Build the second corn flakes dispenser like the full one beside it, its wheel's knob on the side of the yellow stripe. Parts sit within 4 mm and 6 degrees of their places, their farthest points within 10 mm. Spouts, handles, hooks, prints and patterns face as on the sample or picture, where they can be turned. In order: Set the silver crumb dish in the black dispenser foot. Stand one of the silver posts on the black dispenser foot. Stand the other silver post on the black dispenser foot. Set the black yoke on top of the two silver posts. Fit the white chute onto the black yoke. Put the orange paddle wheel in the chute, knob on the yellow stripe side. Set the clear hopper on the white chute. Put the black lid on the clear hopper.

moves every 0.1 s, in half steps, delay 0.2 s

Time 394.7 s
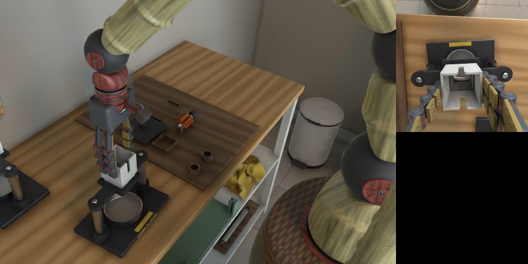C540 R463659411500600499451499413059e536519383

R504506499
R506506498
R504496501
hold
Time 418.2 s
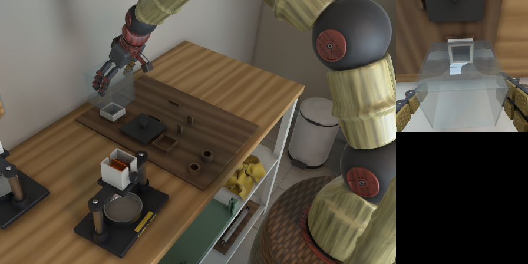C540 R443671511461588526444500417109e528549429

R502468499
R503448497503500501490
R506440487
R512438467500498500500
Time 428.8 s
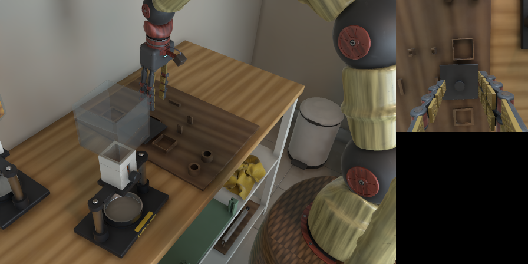C540 R476672489497600501443499418055e533540425

R471554528499502498500
R483546518
R492534507502500499500
R498522501
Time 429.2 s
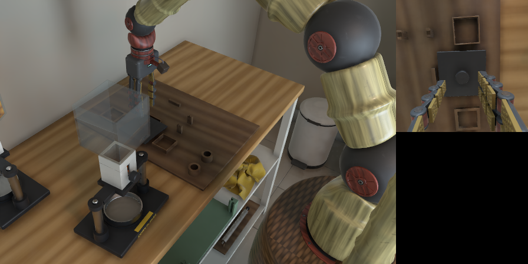C540 R468684496500600499442499419055e525553432

R499510498
R501502497501500502500
hold
hold
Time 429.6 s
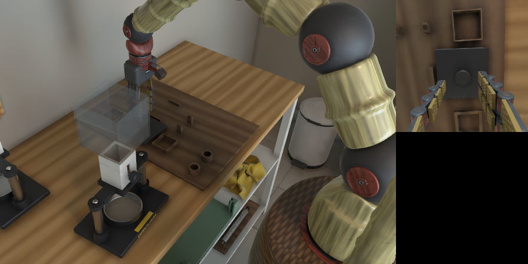C540 R468688496500600500442500419055e524555433

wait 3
R501496497
hold
hold
R504508499
R503522497
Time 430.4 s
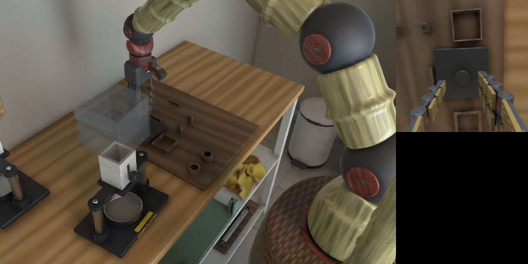C540 R468688496500600500442500419055e524555433

R503536497500502500500
R502538499500502500465
R504530499
R503518497
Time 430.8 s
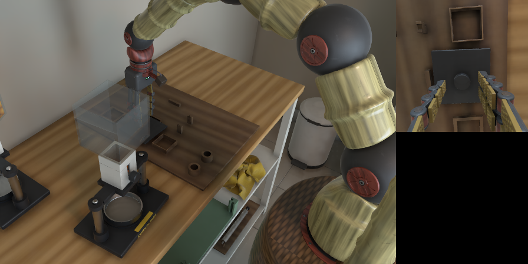C540 R468695496500600500441500419055e523560435

R501506497
hold
R502496499
hold
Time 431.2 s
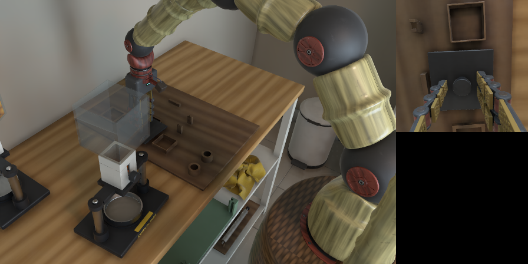C540 R468698496500600500441500419042e522561435

hold
hold
hold
hold
